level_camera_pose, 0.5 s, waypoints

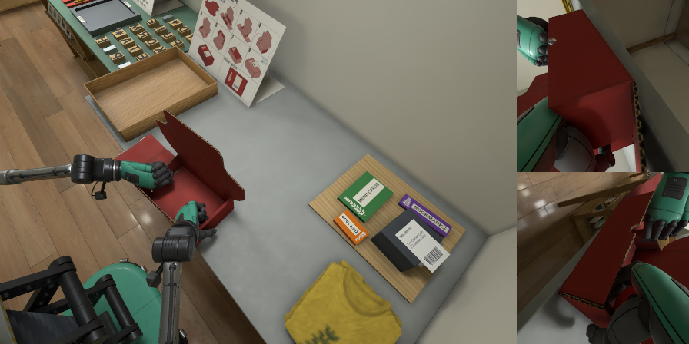R -112 701 257, 53 81 26, -65 19 74, 32, tips 15 20 124, 23 68 125, 6 66 125, -10 40 63, -21 39 57. L -239 691 431, 59 40 70, -77 1 64, 0, tips 18 -36 107, 19 -50 108, 6 -45 62, -10 -43 56, -22 -42 51. Base. Camera 734, 4 85 52, 100 -4 0
R472675314553581526435519574032t500500500i500500500m500500500r500500500l500500500 L440673358559540570423501564000t500500500i500500500m500500500r500500500l500500500 B500500500

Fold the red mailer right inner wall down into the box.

R472675314553581526435519574022t500505500i500494500m500494499 L441673358559540570423501564001t503480487i505519482r500501500l501501501
